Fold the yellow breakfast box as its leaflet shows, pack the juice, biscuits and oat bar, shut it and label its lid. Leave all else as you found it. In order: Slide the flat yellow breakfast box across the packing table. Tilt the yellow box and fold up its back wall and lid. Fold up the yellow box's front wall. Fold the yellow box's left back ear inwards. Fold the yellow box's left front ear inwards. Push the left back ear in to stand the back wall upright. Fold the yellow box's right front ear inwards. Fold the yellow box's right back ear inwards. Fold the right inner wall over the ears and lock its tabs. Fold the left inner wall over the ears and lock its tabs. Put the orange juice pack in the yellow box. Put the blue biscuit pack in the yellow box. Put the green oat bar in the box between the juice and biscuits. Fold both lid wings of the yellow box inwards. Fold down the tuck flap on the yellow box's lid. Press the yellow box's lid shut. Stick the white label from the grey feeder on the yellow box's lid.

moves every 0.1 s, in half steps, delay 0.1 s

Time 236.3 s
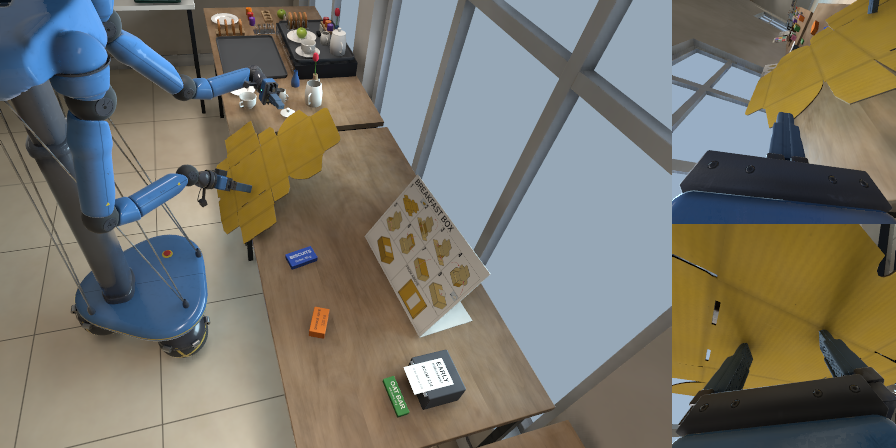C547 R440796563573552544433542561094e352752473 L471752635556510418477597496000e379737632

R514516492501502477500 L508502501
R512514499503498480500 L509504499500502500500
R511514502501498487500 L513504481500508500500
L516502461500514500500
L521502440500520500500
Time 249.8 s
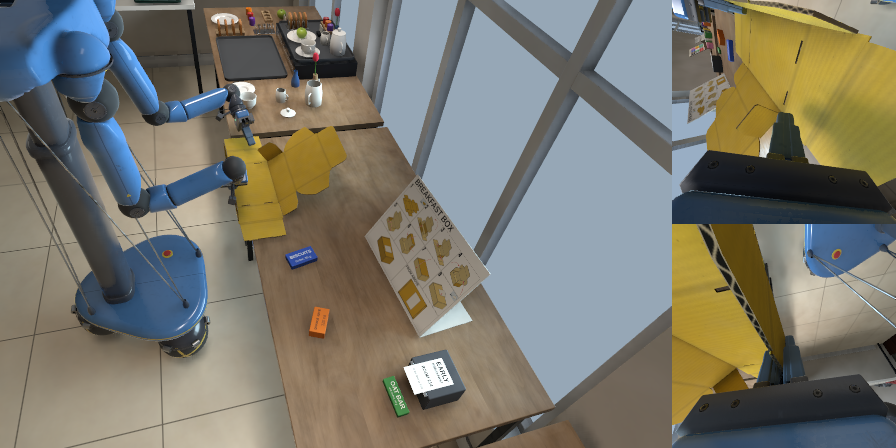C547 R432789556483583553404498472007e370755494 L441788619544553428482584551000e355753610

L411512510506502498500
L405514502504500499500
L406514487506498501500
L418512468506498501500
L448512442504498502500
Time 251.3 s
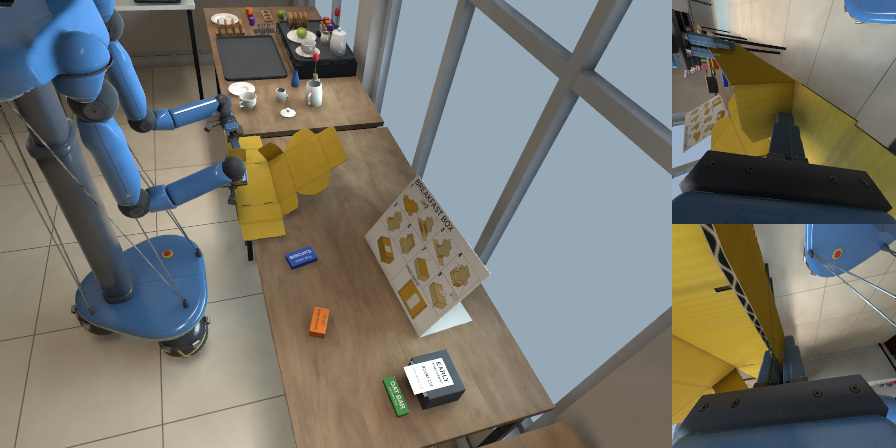C547 R432789556483583553404498473007e370756494 L432794601535557426484582556000e344755601

L497500438495520514500
L486498446495520514500
L479498458497518512500
L486498478497510507500
L497498500498502501500
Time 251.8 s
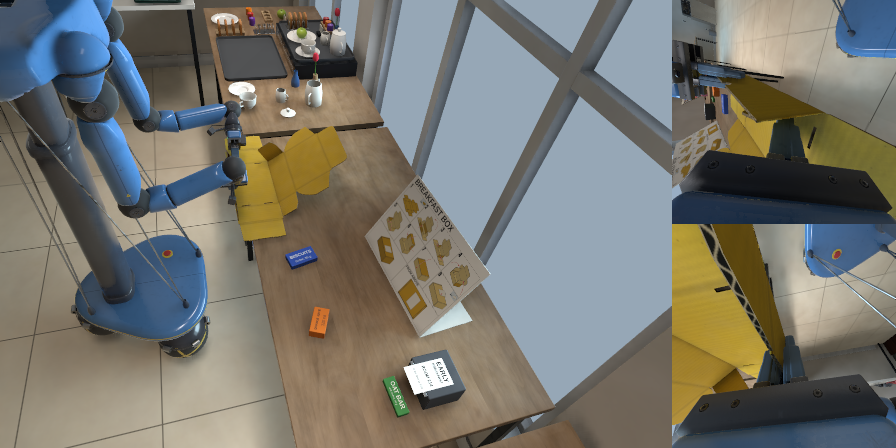C547 R432789556483583553404498472007e370755494 L430794587515558420484582556000e349755601

L509494536499492496500
L518488569499482496500
L522480571490474510500
L522476558478470528500
L521474546470466544500
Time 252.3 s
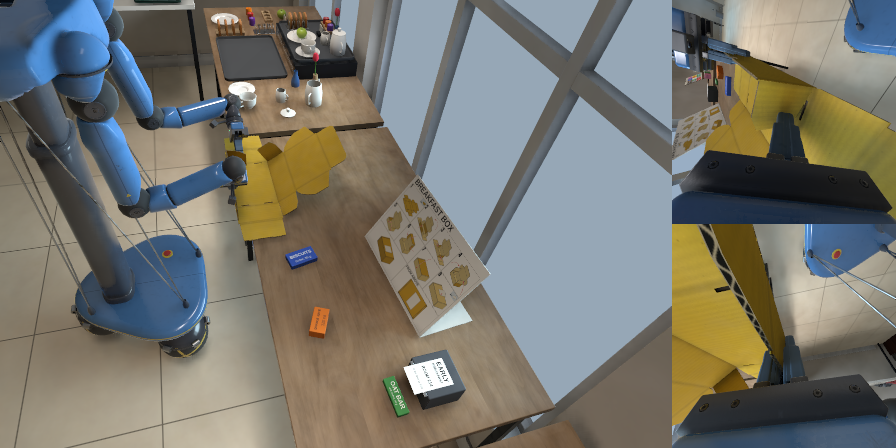C547 R432789556483583553404498472007e370755494 L434790600524554419472584547000e351754604

L521472539466464552500
L523472535463462554500
L526472533461464555540
L533476528460468554540
L542478524462472553540
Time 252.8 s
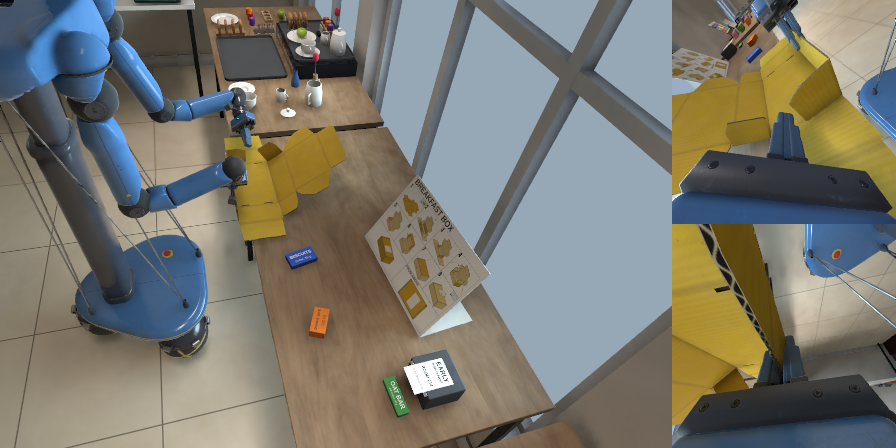C547 R432789556483583553404498472007e370755494 L441783610529538412424565503000e359751613

L553482518460474554540
L562484514457476553540
L560484511459480552540
L553486511464482546540
L535490507475486530529
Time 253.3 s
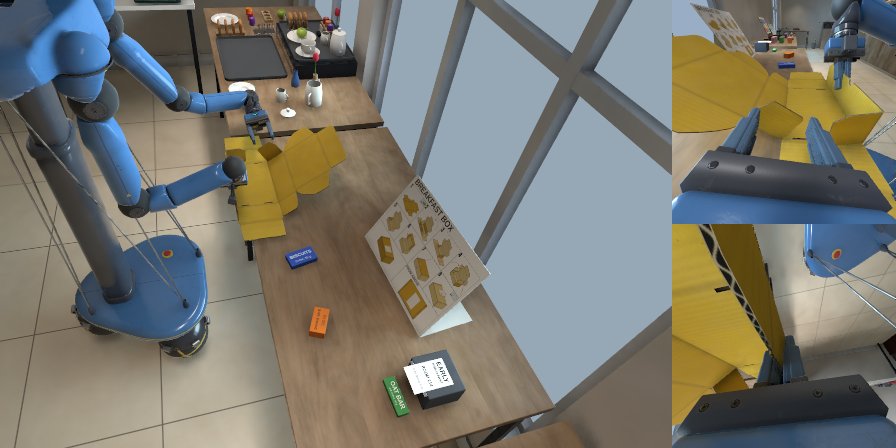C547 R432789556483583553404498472007e370755494 L456778615534519408406513468072e373744623

L517496503489492515500
L506498501496498505500
hold
hold
L504502485
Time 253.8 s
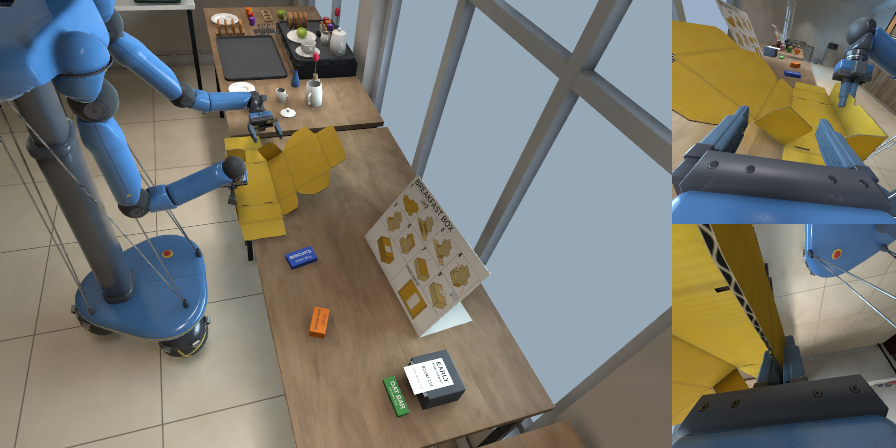C547 R432789556483583553404498472007e370755494 L460777615537515408407499462094e377741625

L509502469
L514504455
L516506447
L507510448
L494512455
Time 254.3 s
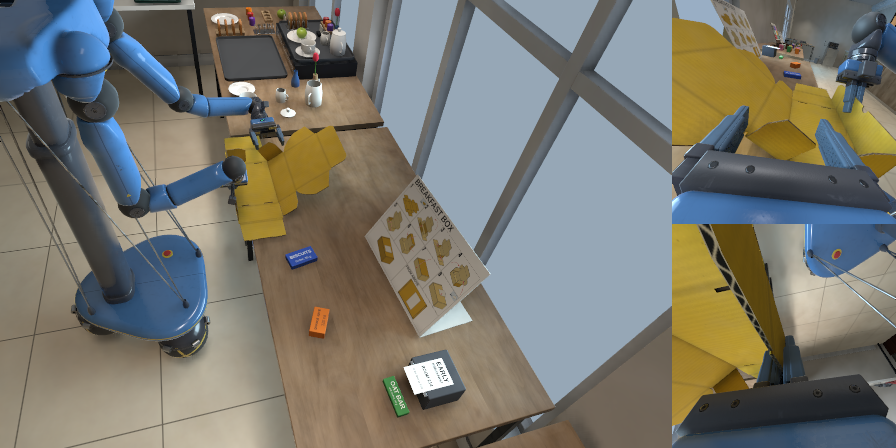C547 R432789556483583553404498472007e370755494 L463778604537516408407500463094e377743620

L483500470
L471490484500500500492
L466486490
L466488490500500500490
L463492490
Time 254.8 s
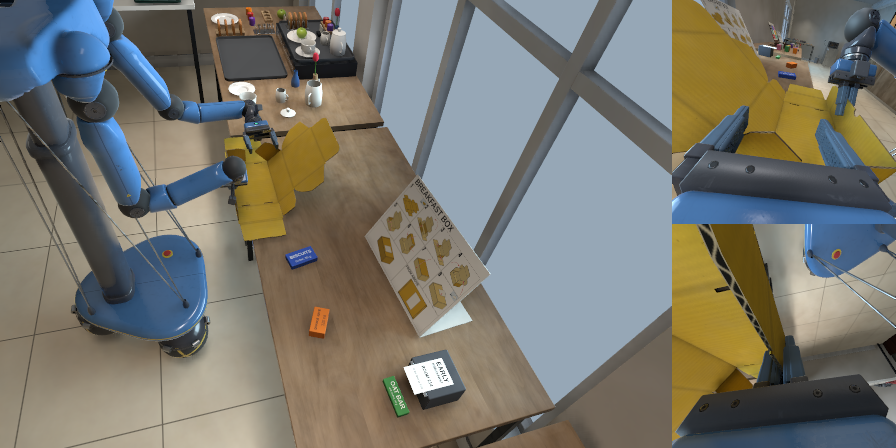C547 R432789556483583553404498472007e370755494 L456777598537516409407501462084e366749613

L462500488
L465506489
L467514489
L475524486500494503500
L484532485498490504500
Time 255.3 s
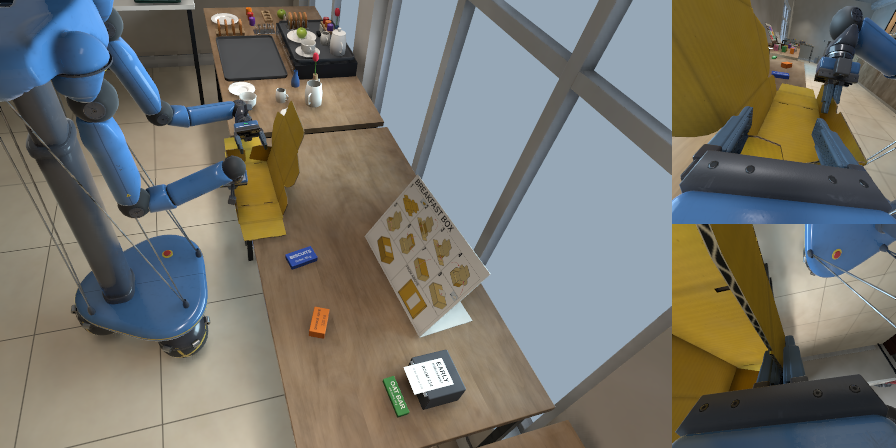C547 R432789556483583553404498472007e370755494 L447776595538515409408502462084e359752609

L493530490
L500528497499498508500
hold
hold
L498524497
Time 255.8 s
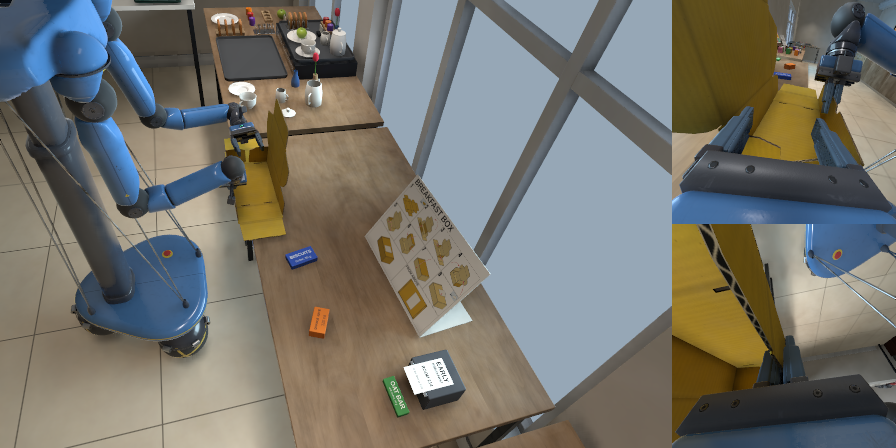C547 R431790556483583553404498472007e370755494 L445777594542514410409504458082e354753606

R503498500500500503517 L493524497
L495524496
hold
hold
hold
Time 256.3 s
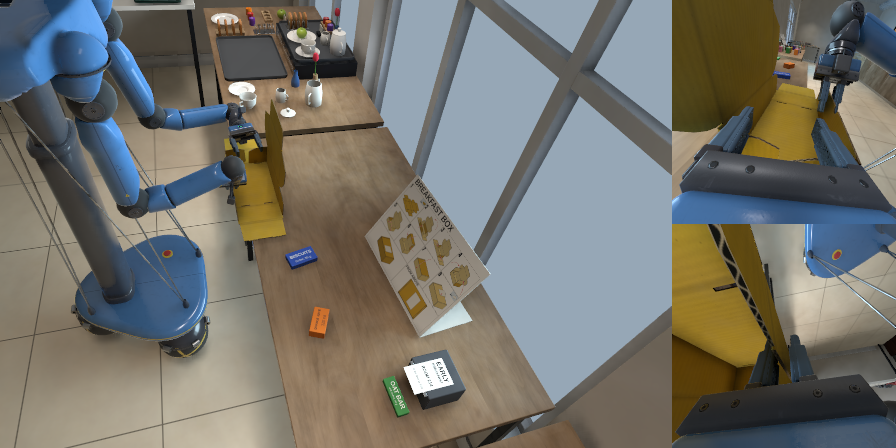C547 R431789556483583553404498472024e370755493 L444778593542515410409503458082e353754606

L503522500
R506500501
R509480489
R512458476
R514446468501502502500
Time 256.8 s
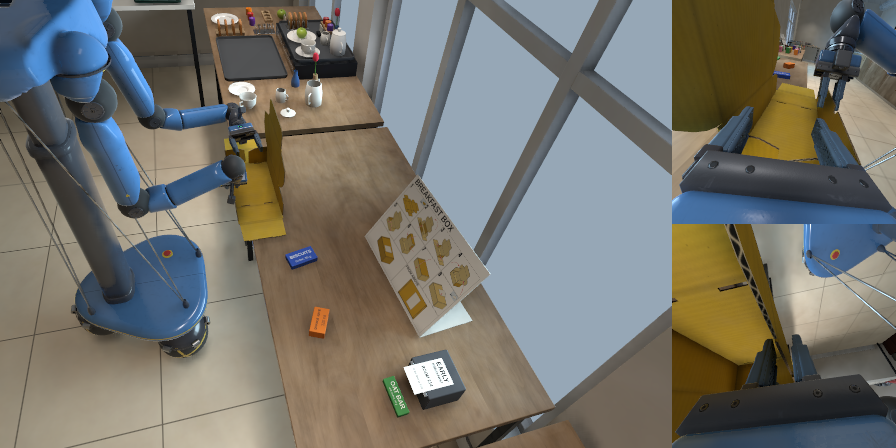C547 R432786554483583553404498472024e370755494 L444778593542515410409502458082e353754605

R516444464501504504476
R513456466501516512500
R509474469502532520500
R506488468505550531500
R507494465508564539500
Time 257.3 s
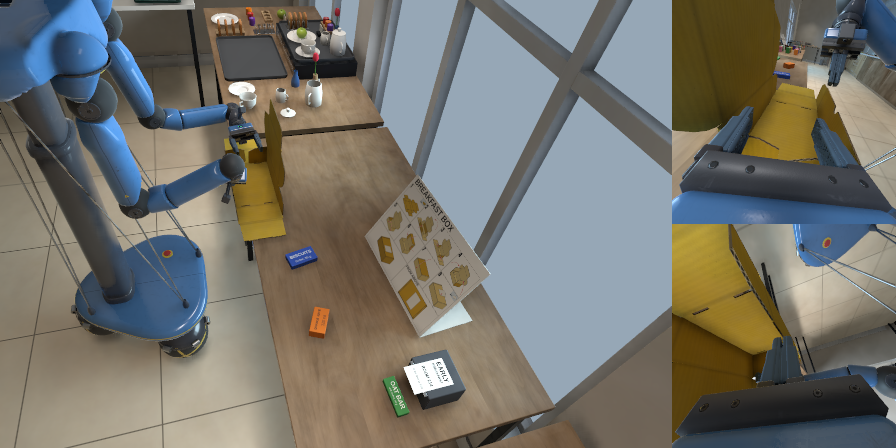C547 R434774543484580558401487491000e372755493 L444778593542515410409502458082e353754605

R506500468509568540500
R504504472508564539500
R504506475507560537500
R504506475507560537500
R505508469508566541500
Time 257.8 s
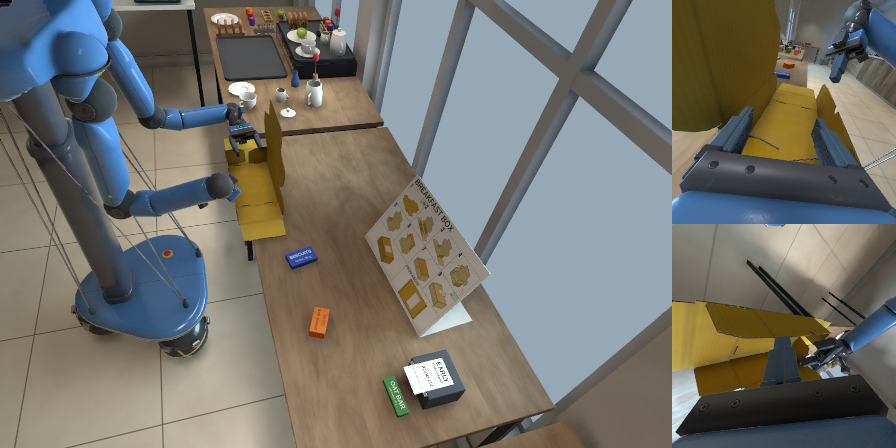C547 R434774534497570571424452545000e361755492 L444778593542515410409502458082e353754606

R504510465510568545500
R504516465509558540500
R505524466509542533500
R505538466513522528500
R507552465515506521500
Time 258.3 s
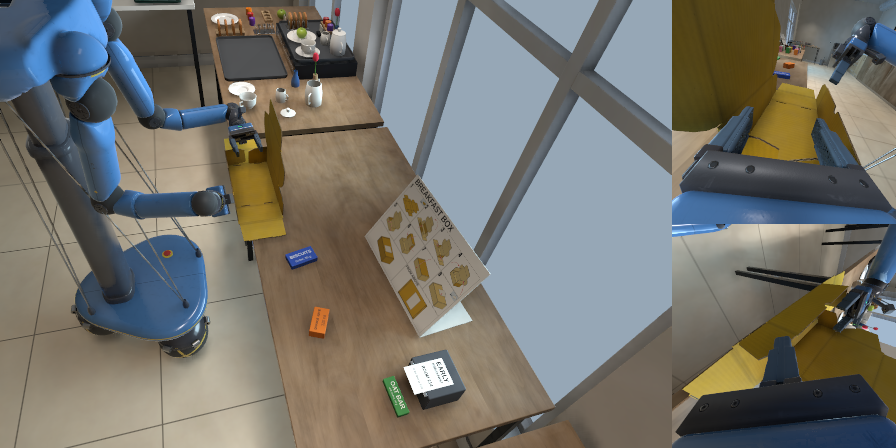C547 R434778524511564576476427565000e351754495 L444778593542515410409502458082e353754606

R513570473513498515500
R521578485510494510500
R540550501505494506500
R556518516499496506500
R561504530498494504500
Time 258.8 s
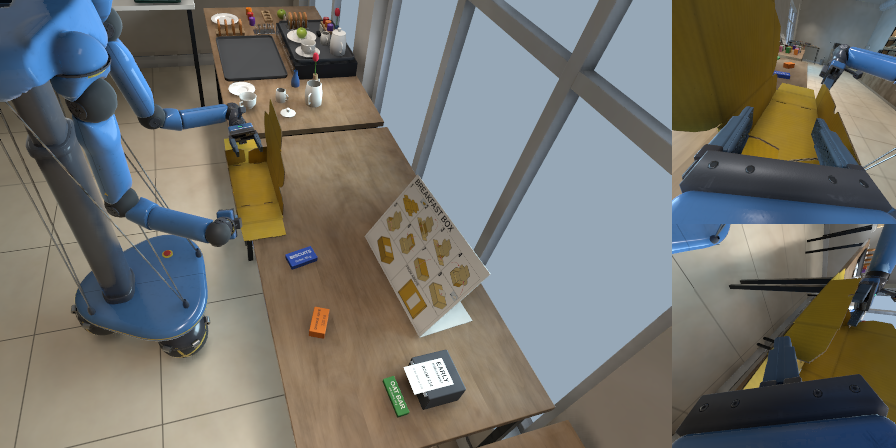C547 R440793520502556583484419556000e361755494 L444778593542515410409502458082e353754605

R557500538498494504500
R547500548499494506500
R531502556499494506500
R513502562497492507500
R494502564497488510500
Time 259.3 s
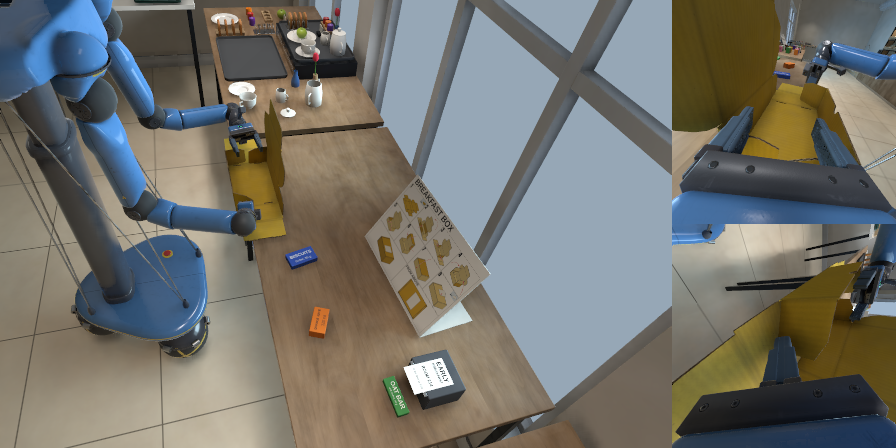C547 R451793532494557582484419556000e375755491 L444778593542515410409502458082e353754605

R478502558498482514500
R468502551498478514500
R461502538498480514500
R463502527497484512500
R479502512496490508500
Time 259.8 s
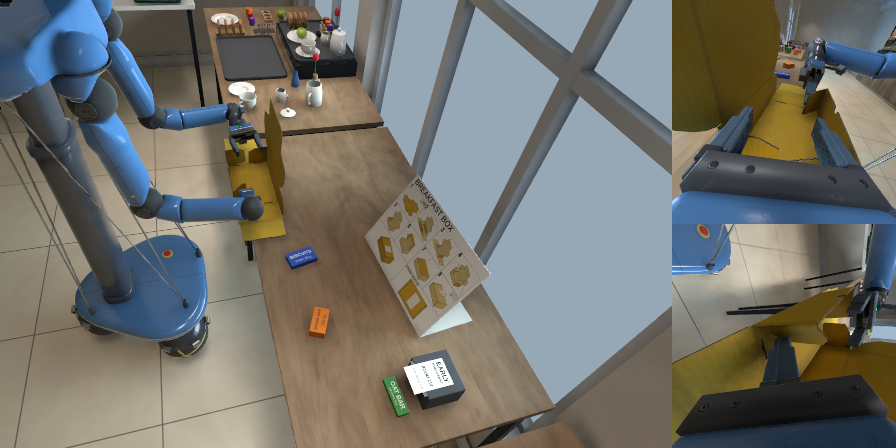C547 R443793545474557578484418555000e380755493 L444778593542515410409502458082e353754605

R496500505500496503500
hold
R504502502
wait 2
R505504504
R506504505
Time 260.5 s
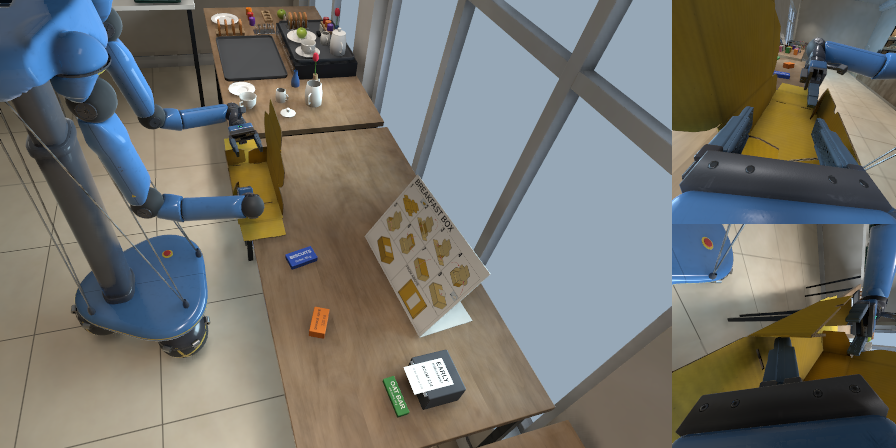C547 R441793546470557576484418555000e380755493 L444778593542515410409502458082e353754606

R506504505
hold
hold
hold
R536496471502508496500 L501522502
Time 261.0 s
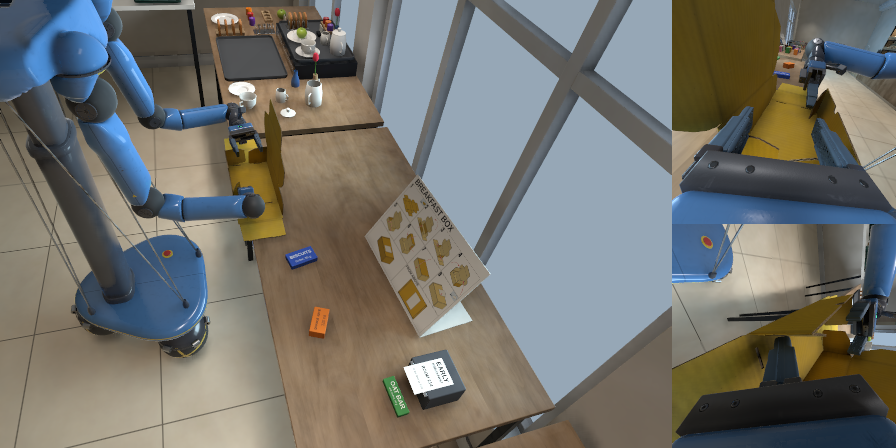C547 R442793547470557576484418555000e380754494 L444778593542515410409502458082e353754606

R568490441504516492500
R579486428505510494500 L501522502
R579488428506504498500
R582492436506506498500
R589496445503514493500
